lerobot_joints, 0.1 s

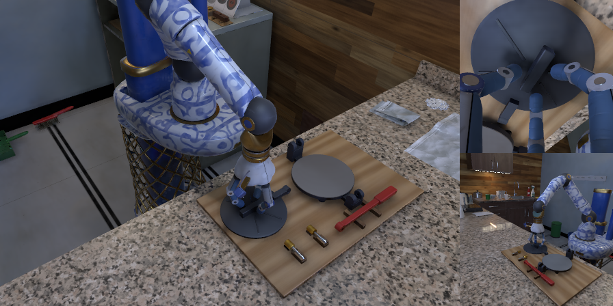R joints 65 36 53 108 -36 54 -164, 459 -179 886, 1 -1 -100, -98 18 -1, 40, tips 0 -28 147, 24 14 146, -24 13 146. Torso joints 482. Base. Camera 842 -675 1583, -51 55 -66, 73 68 1
{"j1.pos": 64.9, "j2.pos": 35.6, "j3.pos": 53.3, "j4.pos": 108.4, "j5.pos": -35.7, "j6.pos": 53.7, "j7.pos": -164.1, "grip.pos": 28, "thumb_x.pos": 0.0, "thumb_y.pos": -28.0, "thumb_z.pos": 146.7, "index_x.pos": 24.3, "index_y.pos": 13.9, "index_z.pos": 146.3, "middle_x.pos": -23.9, "middle_y.pos": 13.4, "middle_z.pos": 146.5, "t1.pos": 482.1, "forward.pos": 0.0, "left.pos": 0.0, "turn_left.pos": 0.0}

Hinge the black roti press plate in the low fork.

{"j1.pos": 63.7, "j2.pos": 37.1, "j3.pos": 51.6, "j4.pos": 109.3, "j5.pos": -37.4, "j6.pos": 51.6, "j7.pos": -162.7, "grip.pos": 28, "thumb_x.pos": 0.0, "thumb_y.pos": -27.8, "thumb_z.pos": 146.7, "index_x.pos": 24.3, "index_y.pos": 13.7, "index_z.pos": 146.4, "middle_x.pos": -24.0, "middle_y.pos": 13.5, "middle_z.pos": 146.4, "t1.pos": 482.1, "forward.pos": -0.1, "left.pos": -0.1, "turn_left.pos": 0.0}
